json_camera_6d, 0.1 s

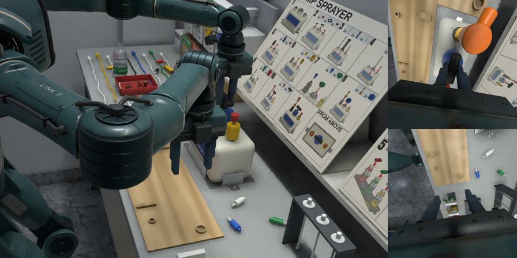R -4 72 871, -7 87 50, 93 -12 35, 60. L 80 -79 1122, -7 85 52, 94 -12 33, 21. Base. Camera 689, 7 -86 -50
{"right": {"position": [-0.004, 0.072, 0.871], "rotation": [-0.360, -0.485, 0.797, 0.930, -0.122, 0.346], "gripper": 0.060}, "left": {"position": [0.080, -0.079, 1.122], "rotation": [-0.342, -0.506, 0.792, 0.937, -0.122, 0.327], "gripper": 0.021}, "base": [0.000, 0.000, 0.000]}

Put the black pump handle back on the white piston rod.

{"right": {"position": [-0.004, 0.073, 0.871], "rotation": [-0.360, -0.485, 0.797, 0.930, -0.121, 0.346], "gripper": 0.060}, "left": {"position": [0.080, -0.076, 1.124], "rotation": [-0.342, -0.506, 0.792, 0.937, -0.121, 0.327], "gripper": 0.048}, "base": [0.000, 0.000, 0.000]}
